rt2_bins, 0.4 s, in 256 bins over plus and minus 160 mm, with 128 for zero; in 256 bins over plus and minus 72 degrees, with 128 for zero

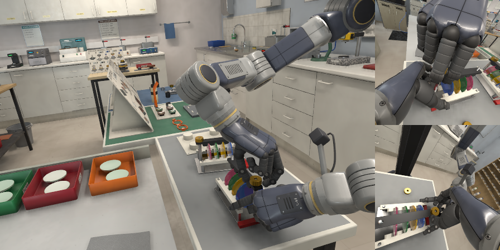R 474 -2 965, 0 1 -100, -81 58 1, 25, tips 15 26 124, 24 66 125, 6 67 125, -10 40 66, -21 39 59. L 475 -6 896, 1 -76 -64, -100 -1 -1, 61, tips 16 4 125, 16 -99 126, 6 -45 63, -11 -43 56, -22 -42 51. Base. Camera 712 428 1274, -21 -91 -35, -97 25 -8

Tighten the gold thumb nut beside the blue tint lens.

0 128 128 128 128 128 128 201 128 128 128 128 125 128 128 125 128 128 128 128 128 128 128 128 128 128 128 128 128 133 128 128 128 128 128 128 128 128 128 128 128 128 128 128 128 128 128 128
